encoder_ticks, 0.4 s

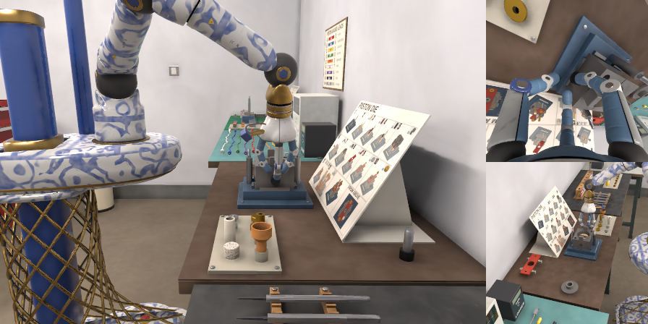R joints 76 54 56 100 -37 54 -84, 453 -238 107, 6 24 -97, 24 94 24, 28, tips 0 -23 146, 19 12 147, -18 11 147. Torso joints 571. Base. Camera 179 -1050 337, 22 95 -24, 97 -23 -1
2917,2668,2681,3181,1631,2667,1087,28,0,-23,146,19,12,147,-18,11,147,571,0,0,2048

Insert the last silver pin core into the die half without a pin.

2916,2669,2681,3179,1631,2668,1087,27,0,-22,146,18,11,147,-18,11,147,571,30,-33,2048
